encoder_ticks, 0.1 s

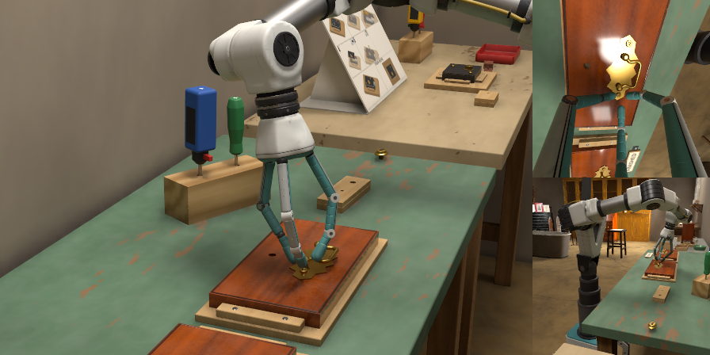R joints 112 -1 -111 81 -54 72 87, 406 204 905, -24 8 -97, -93 26 25, 22, tips 0 -18 199, 15 8 199, -15 9 199. Torso joints 283. Base. Camera -45 1257 1428, 41 -85 -33, -90 -44 1
3317,2035,787,2968,1428,2869,3034,22,0,-18,199,15,8,199,-15,9,199,283,0,0,2048

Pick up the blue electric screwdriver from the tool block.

3323,2036,792,2968,1433,2876,3035,22,0,-18,199,15,8,199,-15,9,199,283,0,0,2048
